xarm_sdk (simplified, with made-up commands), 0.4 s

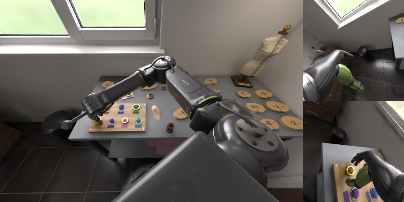R 481 37 46, 0 0 -100, 96 28 0, 55, tips 15 10 124, 24 82 125, 6 79 125, -10 40 66, -21 39 59. L 425 419 361, 0 0 -100, -100 0 0, 96, tips 15 12 123, 21 -106 124, 4 -106 125, -13 -107 122, -28 -104 102. Base. Head -35 49. Camera 85 -42 522, 53 -38 -76, -57 -82 0
right.set_servo_cartesian([480.6, 37.3, 46.5, -179.8, 0.0, 106.0])
right.set_gripper_position(490)
right.move_thumb(15.5, 10.3, 124.2)
right.move_index(24.4, 82.0, 125.3)
right.move_middle(6.2, 79.4, 125.1)
right.move_ring(-9.7, 40.1, 65.9)
right.move_little(-21.3, 38.9, 59.5)
left.set_servo_cartesian([424.5, 418.6, 360.6, 179.9, -0.1, -90.0])
left.set_gripper_position(850)
left.move_thumb(15.0, 12.0, 123.1)
left.move_index(21.1, -105.7, 124.2)
left.move_middle(4.0, -106.2, 125.3)
left.move_ring(-12.5, -106.9, 121.5)
left.move_little(-28.1, -104.4, 102.2)
base.move(0.0, 0.0, 0.0)
head.move(-35.0, 49.3)

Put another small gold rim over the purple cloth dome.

right.set_servo_cartesian([508.3, 8.7, 69.0, -179.8, 0.1, 103.4])
right.set_gripper_position(389)
right.move_thumb(15.3, 16.9, 124.3)
right.move_index(23.4, 76.4, 125.7)
right.move_middle(6.2, 76.8, 124.9)
right.move_ring(-9.8, 40.1, 66.0)
right.move_little(-21.1, 38.9, 59.5)
left.set_servo_cartesian([423.9, 418.7, 361.0, 179.9, -0.1, -90.0])
base.move(-0.1, -0.1, 0.0)
